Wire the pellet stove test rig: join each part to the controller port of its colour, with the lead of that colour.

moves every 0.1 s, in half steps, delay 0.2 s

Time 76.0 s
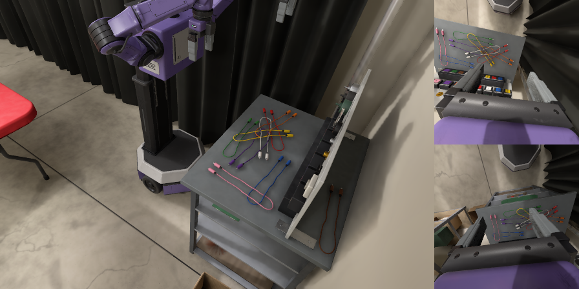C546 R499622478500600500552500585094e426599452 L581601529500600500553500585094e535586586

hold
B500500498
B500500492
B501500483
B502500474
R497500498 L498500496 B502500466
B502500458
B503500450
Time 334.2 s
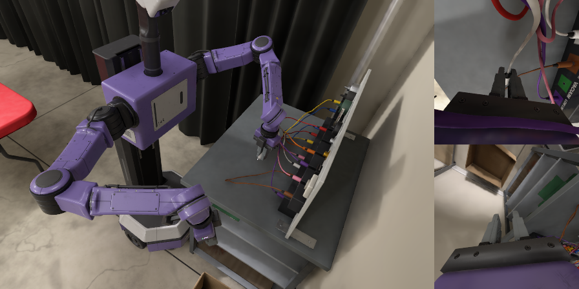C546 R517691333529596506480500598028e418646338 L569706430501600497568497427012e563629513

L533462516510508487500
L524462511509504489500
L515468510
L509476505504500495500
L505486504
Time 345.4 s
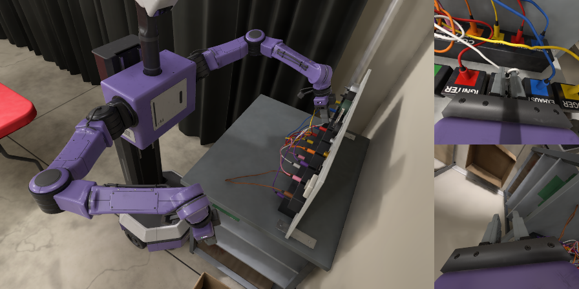C546 R517690334529595506480500598028e418646338 L641683468540588475554500584012e559634540

hold
hold
L507500498497498498500
L498500503498498499500
L495500503
L496500502500500500500
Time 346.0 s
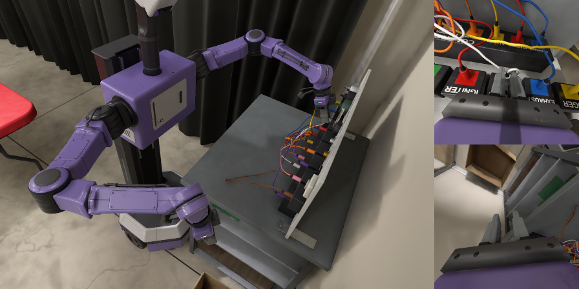C546 R517690334529596506480500598028e418646338 L641683468539589475553500584012e559634539

L496500502500500500500
R502498501 L496500502
hold
L496500505
hold
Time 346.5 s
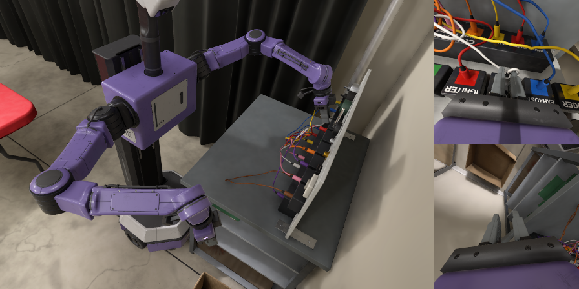C546 R517691333529596506480500598028e418646338 L640683468540588475553500585012e559634541

L496500505502500501515
hold
L498498503
R500500500
L498496499
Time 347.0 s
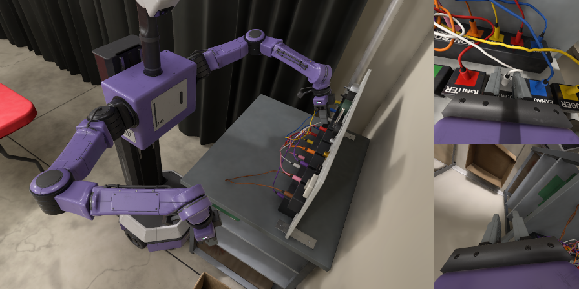C546 R517691333529596506480500598028e418646338 L640683469540589476553500585027e559634541

R497500498 L485476506
R497500500 L465452516
L431430532502500504500e472498552
L399422545504500508500e461504569
L365436554507500513500e454520581
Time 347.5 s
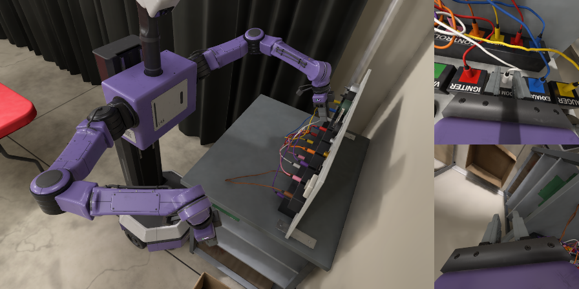C546 R517691333529596506480500598028e418646338 L637679470540589476553499585027e558633542

L343464557510500516500
L332502558511502519500
L329536556512502520500
L336566549512500520500
R500500500 L347584542512500517500
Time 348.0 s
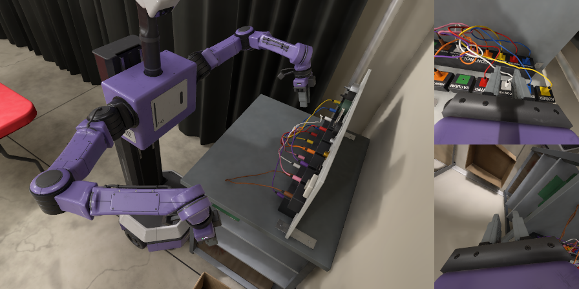C546 R517691333529596506480500598028e418646338 L608672481531593480553500585027e548640560

L370588533509500515500
L395582527509500512500
L425564517505500509500
L450546512
L472528506
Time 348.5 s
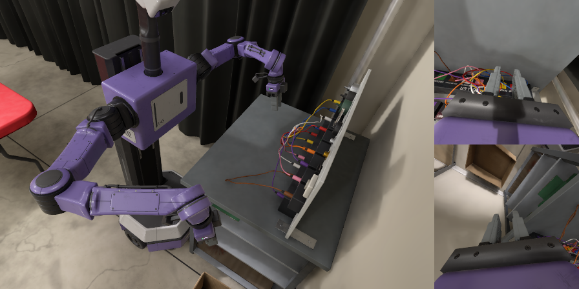C546 R517691333529596506480500598028e418646338 L586685487524596486553500585027e541654568

L485516503502500504500
L493508502
hold
hold
hold
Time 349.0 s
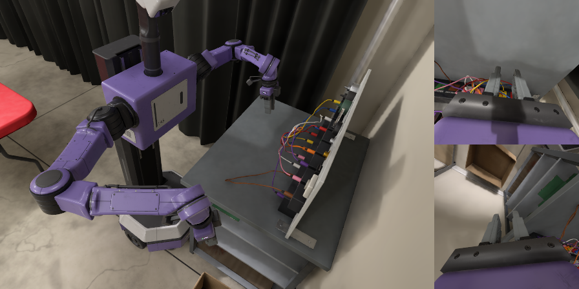C546 R517691333529596506480500598028e418646338 L581690488521597487553500585027e539659570

L498496473499496504500
L498490445498494509500
L491486404497488510500
L485488374494486508500
L471502352490488497500e562382411
L456520346485494483500
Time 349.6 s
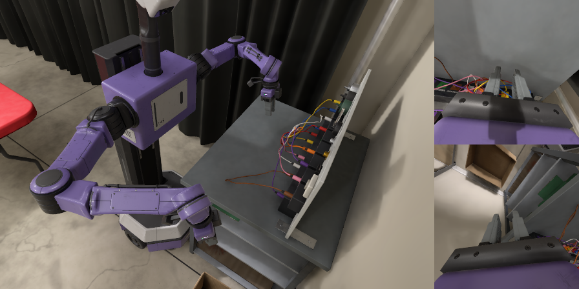C546 R517691333529596506480500598028e418646338 L581689482518597487551502586027e543651567

L445542350480500467500
L439562358476506453500
L443578366475510445500e550456379
L454588367475514445500e554472357
L485588371477514454500e552494350
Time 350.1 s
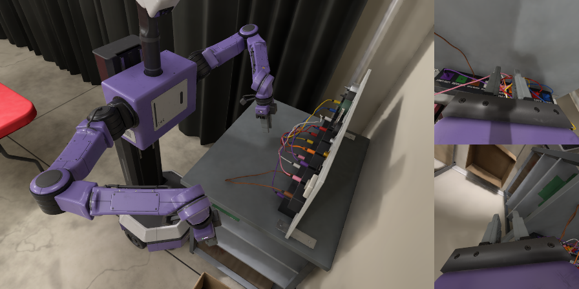C546 R517691333529596506480500598028e418646338 L574693455530593481546503589027e554631549

L517580376480512467500e543512358
L542558395e530522391
L553538420490504490500
L549518447
L538508468
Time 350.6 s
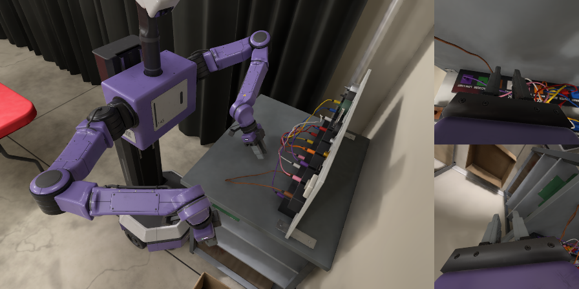C546 R517691333529596506480500598028e418646338 L572709432553578468552499585027e563629522

L524502483
L513500490
L507500495
hold
hold
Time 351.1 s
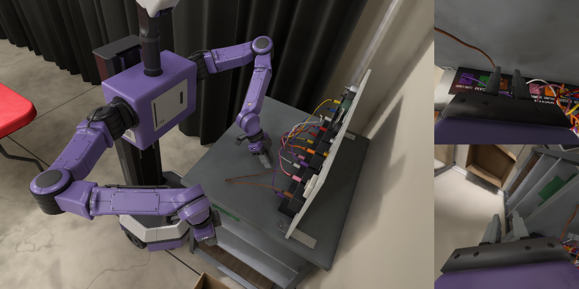C546 R517691333529596506480500598028e418646338 L579711424555577466553500585027e564631516

hold
L520496488
L539494473
L558490459
L566492452
L566494455e505514468
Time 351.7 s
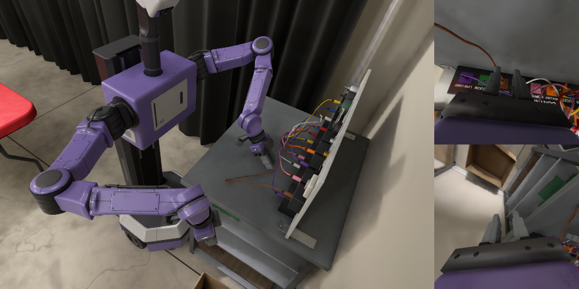C546 R517691333529596506480500598028e418646338 L581711423555576466553500585027e564631515

L561498459
L552504467
L544508473
L532508482
L520506488501500498490
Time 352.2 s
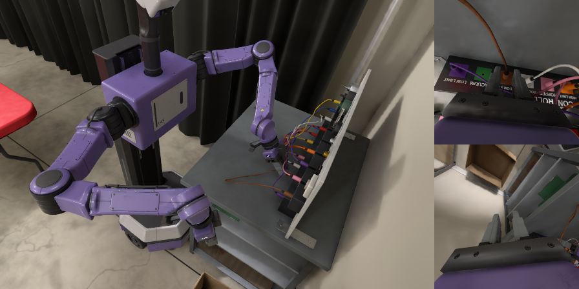C546 R517691333529596506480500598028e418646338 L593710415554577466553500585027e565633509

L511504496501500498490
L506502499500500500491
L503500502500500500491
L502500501500500500491
L502500501500500500491
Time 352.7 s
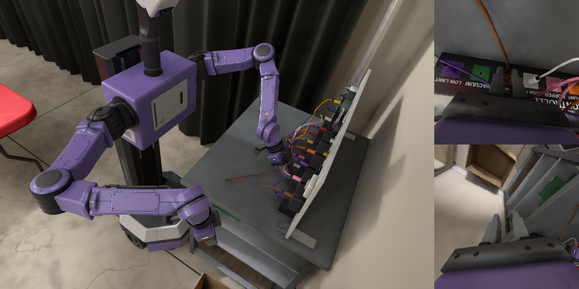C546 R517691333529596506480500598028e418646338 L597711412555576466553499585017e565634507

L500500500500500500493
L500500500500500500494
L498500499500500500494
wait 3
L505498497
L511496496
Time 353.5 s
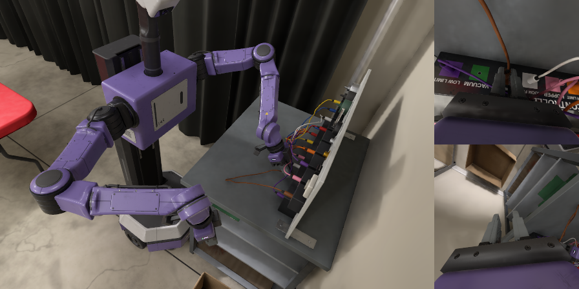C546 R517691333529596506480500598028e418646338 L598712412555576466553499585012e565634507

L515496494
hold
hold
hold
hold
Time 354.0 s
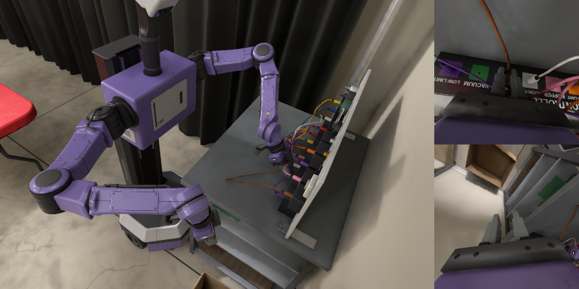C546 R517690333529596506480500598028e418646338 L598711412554577467553500585012e565634507

L516498492497500495500
L519498492
L520498490495500493500
hold
hold
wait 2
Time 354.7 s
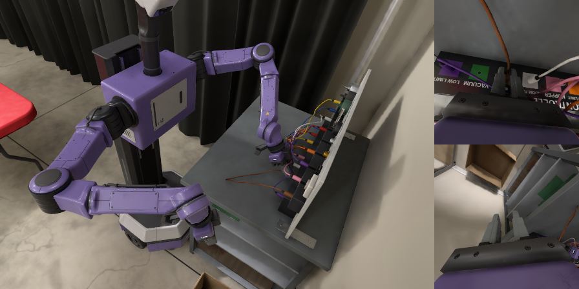C546 R517690334529596506480500598028e418646338 L598711412554577466553500585012e565634507

L506498499498500496500
L492496507500500497500
L475496519
L461496527500500500500e499494527
R498496503 L451496533e499494530
L455496531e500500523
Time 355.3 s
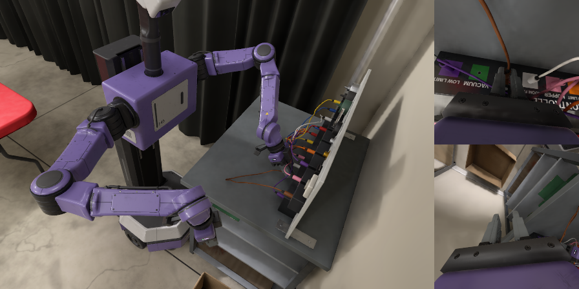C546 R518691333529596506480500598028e418646338 L598712413555576466553500585012e565633507

L475500519
L487504510
hold
hold
R497498500 L497498500
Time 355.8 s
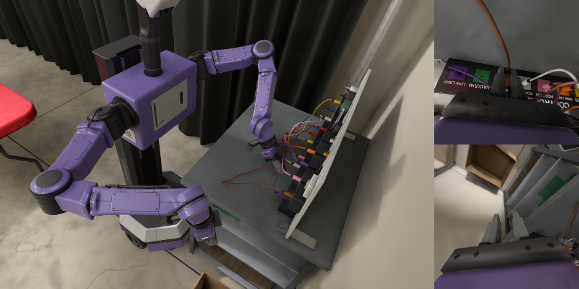C546 R517691333529596506480500598028e418646338 L591711417555576466553500585012e565633512

hold
hold
hold
L515502491505500507500
L529502482509500512500
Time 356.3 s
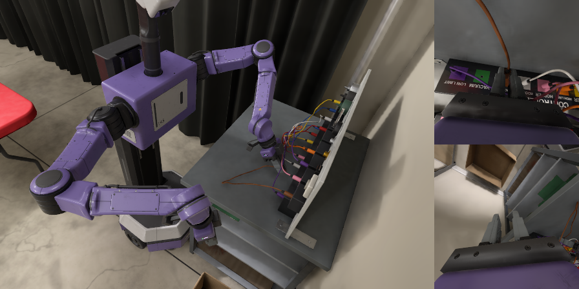C546 R517691333529596506480500598028e418646338 L590711417555576466553500585012e565633512

L537502476509500515500
L538500474
L529500479
L522498485
L515498491
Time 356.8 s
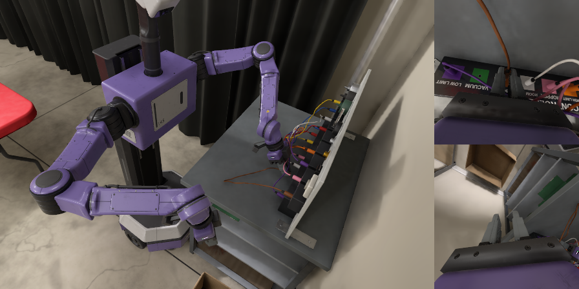C546 R517691333529596506480500598028e418646338 L596712414550581469553500585012e564633508

L509498495
L508502496
hold
hold
hold
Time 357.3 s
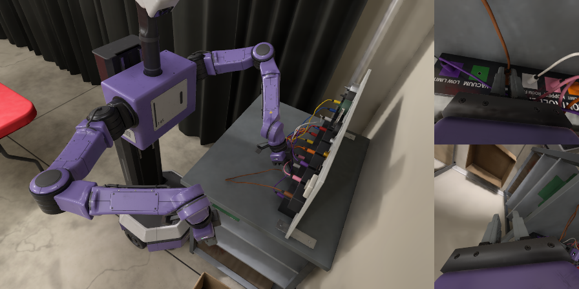C546 R517690333529596506480500598028e418646338 L597711413549581469553500585012e564633506

L511502496
L516502492498500496500
L517502491
L517504491
hold
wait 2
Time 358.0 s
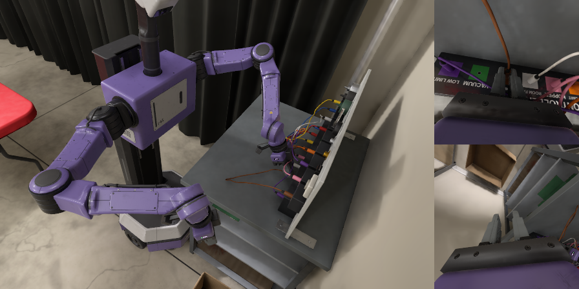C546 R517690333529596506480500598028e418646338 L598711412550581469553500585012e564633506

L507502498500500500500
L498502503
L496500505502500501500
hold
hold
L496502505
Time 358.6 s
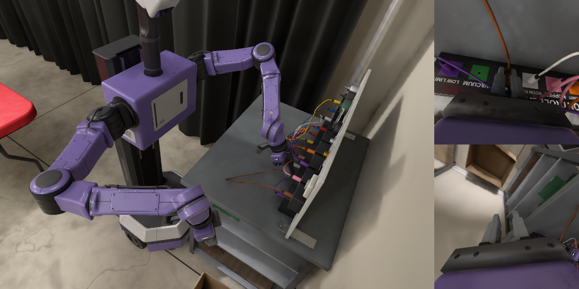C546 R517691333529596506480500598028e418646338 L598711412550581469553500585012e564633506

R500500503
hold
L498502503
L506502499500498500500e503508500
L512502494498498499500
R500498500 L517502491
L521502489
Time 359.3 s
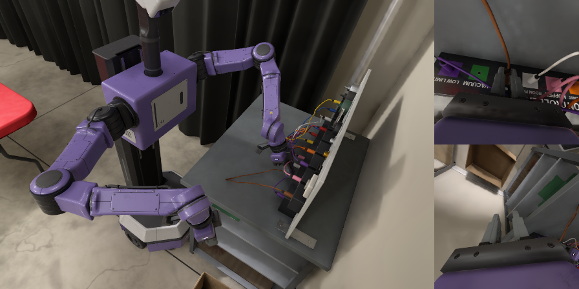C546 R517691333529596506480500598028e418646338 L598711412550581469553500585012e564633506

R502502497 L523502487498500496500
L524502486
hold
hold
hold
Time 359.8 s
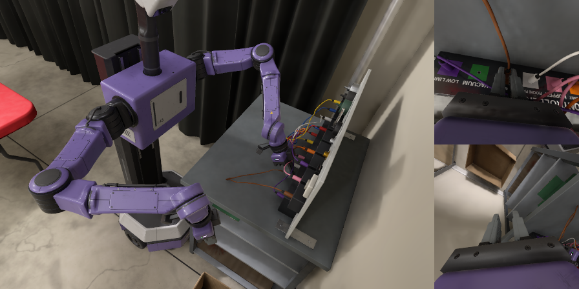C546 R517690334529596506480500598028e418646338 L599711412550581469553500585012e565634505

hold
L519502489
hold
L520502488498500499500
hold
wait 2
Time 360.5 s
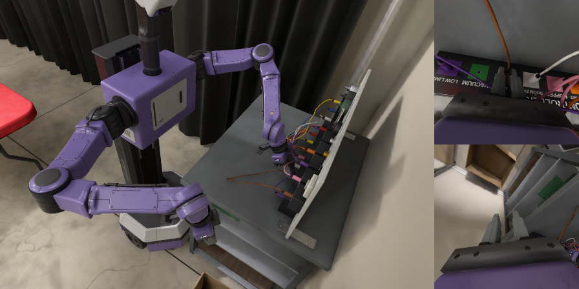C546 R516690334529595506480500598028e418646338 L599711412550581469553500585012e565634505

hold
L508502496498500499500
L499502502
L496500502500500500500
hold
L496500502
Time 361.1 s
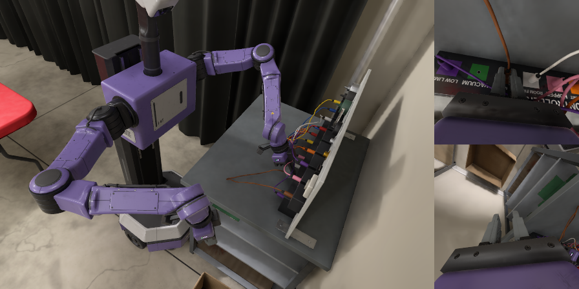C546 R517691333529596506480500598028e418646338 L599711412550581470553500585012e565634505

R502498501
hold
hold
L498500503500500500514
hold
hold
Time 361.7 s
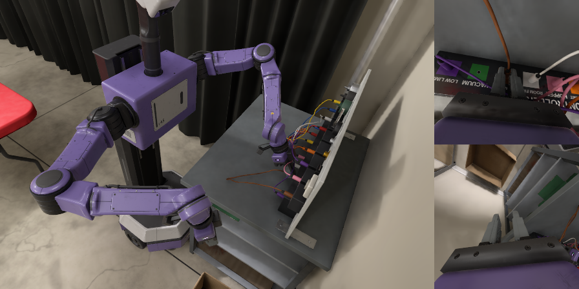C546 R517691333529596506480500598028e418646338 L599711412550581470553499585012e565633505

hold
L496500502
R498502499 L476496511
L451488530e498490534
R497500500 L420474554499502502500
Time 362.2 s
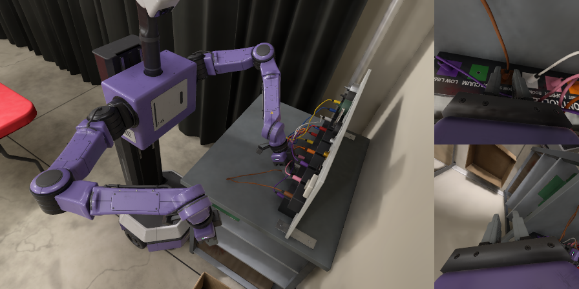C546 R517691333529596506480500598028e418646338 L598711412550581470553499585026e564633506

L399460573498502503500
L398436590493504505500
L409412599492506507500e471472637
L437388603490508510500e461490660
L464370601487510513500e450514670
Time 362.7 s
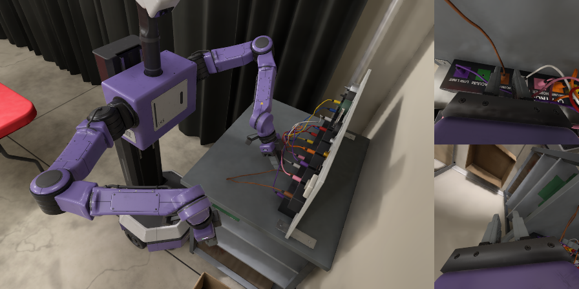C546 R517691333529596506480500598028e418646338 L585706422549581468554501584026e563629516

L488362600486512514500e442534668
L504362602488512516500e438554653
L514376615494510518500
L518400632501506521500
L519448650511502524500
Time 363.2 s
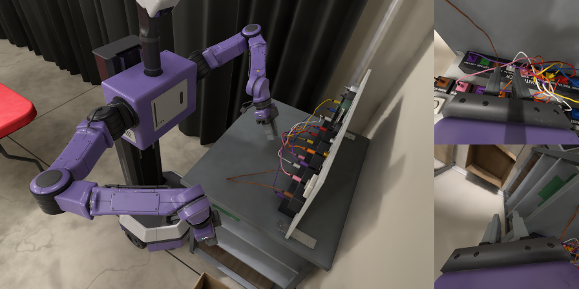C546 R517691333529596506480500598028e418646338 L578683441541581459558512581026e554631547

L518496662523498526500
L510550658534494524500
L503582648540492521500
L499594621540492517500
L496586596534494512500
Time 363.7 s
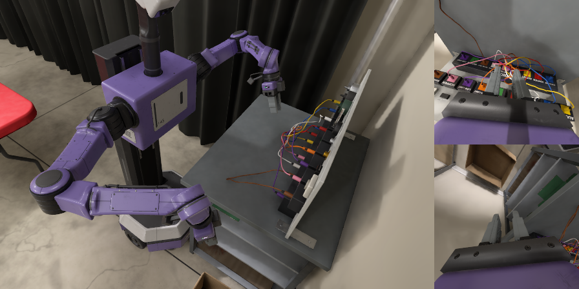C546 R517691333529596506480500598028e418646338 L581673468528589464557515581026e544647566

L495566568527496508500
L498546544519498505500
L497526526512498504500
L499516514
hold
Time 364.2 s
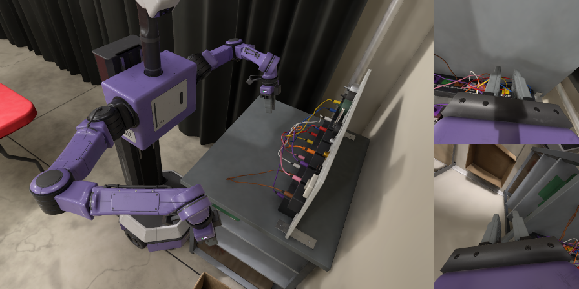C546 R517691333529596506480500598028e418646338 L581688486522596484553502585026e539658570

hold
hold
hold
B499500500
B492500500
B480500500
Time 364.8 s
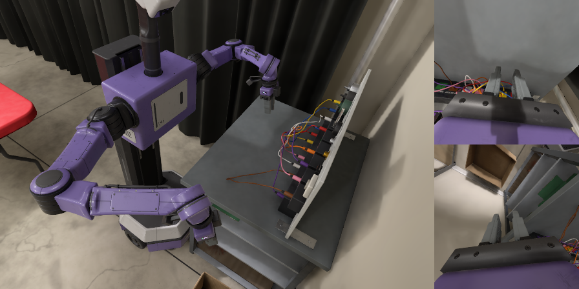C546 R517691333529596506480500598028e418646338 L581690488521597487553500585026e539659570

B465500500
B452500500
B442500500
B436500500
B434500500
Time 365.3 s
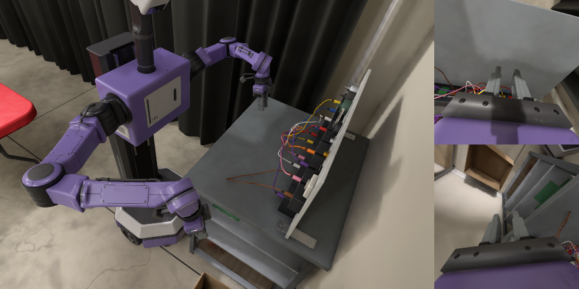C546 R508691340529596506480500598028e408646345 L571690495520597487553500585026e529659577

B435500500
B440500500
B449500500
B461500500
B475500500
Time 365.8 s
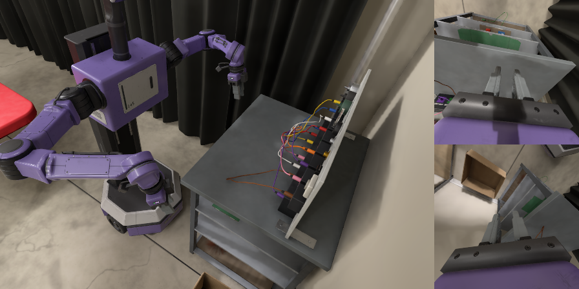C546 R480690358529596506480500598028e382646363 L544690513521597487553500585026e502659595

hold
hold
hold
hold
hold
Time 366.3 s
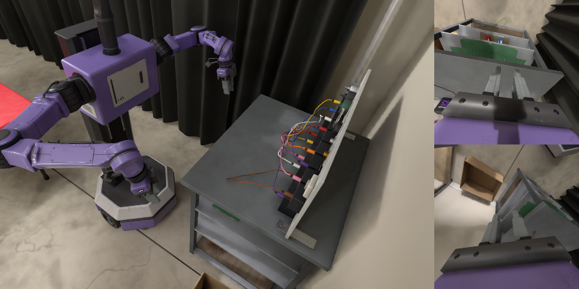C546 R471690365529596506480500598028e372646370 L535690519521597487553500585026e493659601

hold
hold
hold
hold
R499502502 L500502500
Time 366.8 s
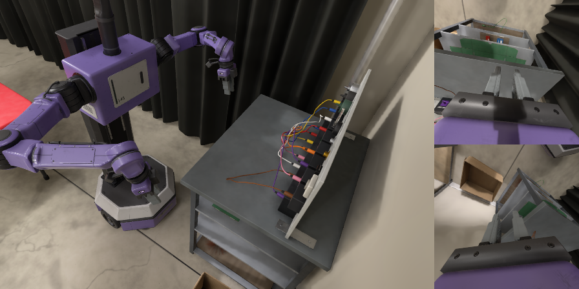C546 R471691365529596506480500598028e373646370 L535690519521597487553500585026e493659601

R499510502e500510500 L500510500e500510500
R500518500e500520500 L500518500e500520500
R501530498e500530500 L500528500e500530500
R501536498e500538500 L500536500e500538500
R500546500e500546500 L500546500e500546500
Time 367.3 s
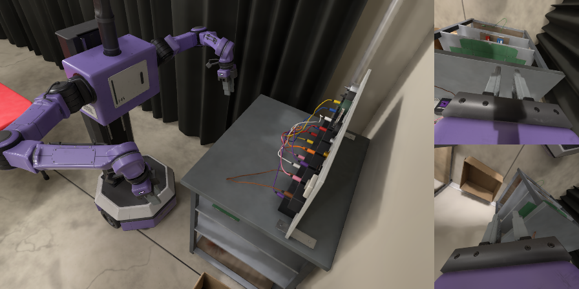C546 R471692365529596506480500598028e372647370 L535691519521597487553500585026e493660601

R500554500e500552500 L500554500e500552500
R500562500e500558500 L500562500e499558502
R500570500e500562500 L500570500e499564502
R500572500e500564500 L500572500e499566502
R500570500e500566500 L500570500e499566502
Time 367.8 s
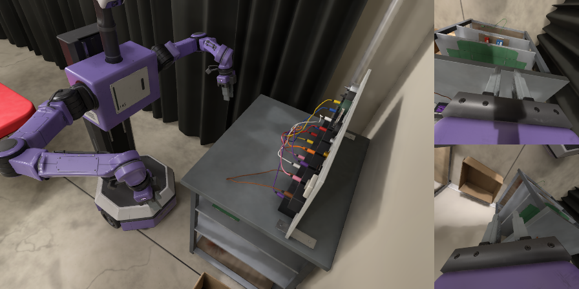C546 R472701364529596506480500598028e373656370 L535700519521597487553500585026e493668601

R500566500e500566500 L500566500e500566500
R499566502e500566500 L500566500e500566500
R499564502e500566500 L500564500e500566500
R500564500e500564500 L500564500e500566500
R500562500e500564500 L500564500e500564500
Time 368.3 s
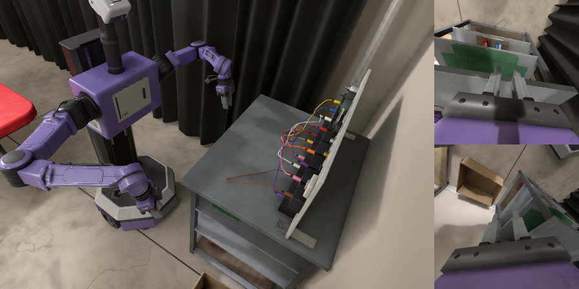C546 R472714364529596506480500598028e372668370 L535713519521597487553500585026e493681602

R500560500e500562500 L500560500e500562500
R500560500e500562500 L500560500e500560500
R500558500e500560500 L499558502e500560500
R500562500e500562500 L499562502e500562500
R500564500e500562500 L500564500e500564500
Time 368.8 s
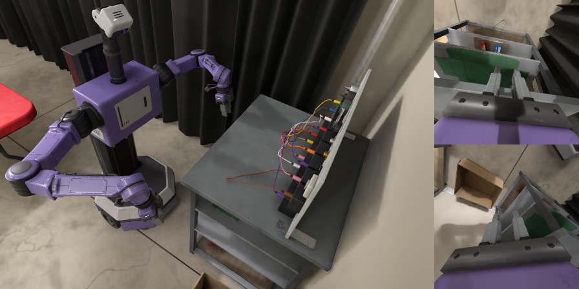C546 R472726364529596506480500598028e372680370 L535725519521597487553500585026e493693602

R500562500e500564500 L500564500e500564500
R500564500e500564500 L500564500e500564500
R500560500e500562500 L500560500e500562500
R500564500e500562500 L500562500e500562500
R500562500e500562500 L500560500e500560500
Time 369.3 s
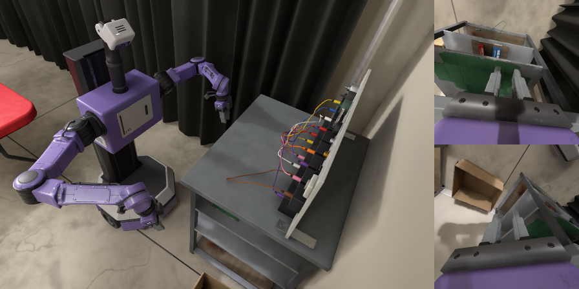C546 R472738364529596506480500598028e372692370 L535737519521597487553500585026e493705602

R500560500e500560500 L500560500e500560500
R500556500e500560500 L500558500e500558500
R500558500e500558500 L500560500e500560500
R500558500e500558500 L500558500e500560500
R500558500e500558500 L500556500e500558500
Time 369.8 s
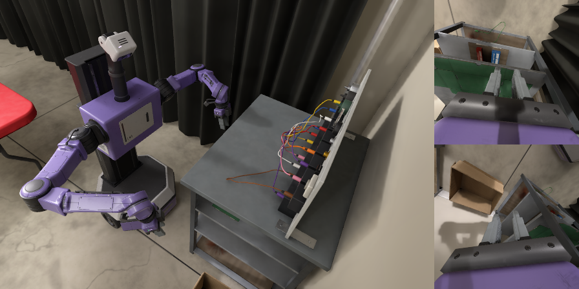C546 R472749364529596506480500598028e372704370 L535749519521597487553500585026e493716602

R500558500e500558500 L500556500e500558500
R499556502e500558500 L498556499e500556500
R499558502e500556500 L500558500e500556500
R500554500e500556500 L500556500e500554500
R500556500e500554500 L500556500e500556500
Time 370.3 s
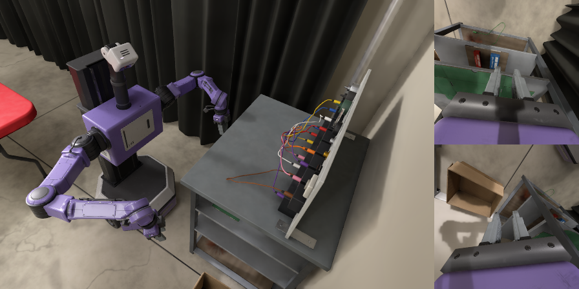C546 R472760364529596506480500598028e372715370 L535759519521597487553500585026e493727602

R500554500e500554500 L500554500e500556500
R500554500e500554500 L500554500e500554500
R500552500e500554500 L500552500e500554500
R500554500e500554500 L500554500e500554500
R500554500e500554500 L500552500e500554500
